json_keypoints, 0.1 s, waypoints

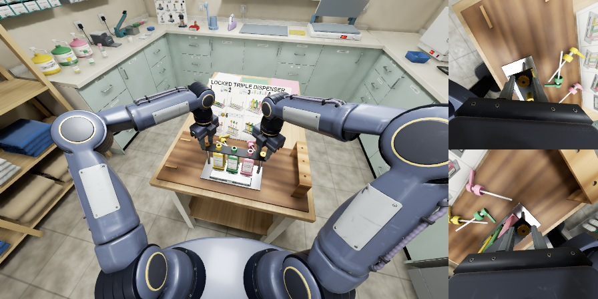R 453 -149 170, 0 -1 -100, -78 -62 1, 34. L 504 80 169, -1 0 -100, 78 -62 -1, 35. Base. Camera 50 1 672, 64 1 -77, 1 -100 0
{"right": {"points": [453.2, -148.2, 290.0, 474.1, -132.3, 169.8, 431.8, -166.0, 170.2]}, "left": {"points": [504.6, 79.2, 289.4, 525.3, 62.7, 169.2, 482.5, 96.5, 169.6]}, "base": [0.0, 0.0, 0.000]}

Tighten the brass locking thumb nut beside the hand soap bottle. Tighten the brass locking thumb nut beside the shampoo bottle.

{"right": {"points": [452.8, -148.3, 289.3, 459.4, -123.0, 169.1, 446.5, -175.5, 169.5]}, "left": {"points": [504.6, 79.5, 289.3, 531.0, 79.1, 169.1, 476.5, 79.7, 169.5]}, "base": [-0.2, 0.0, 0.000]}
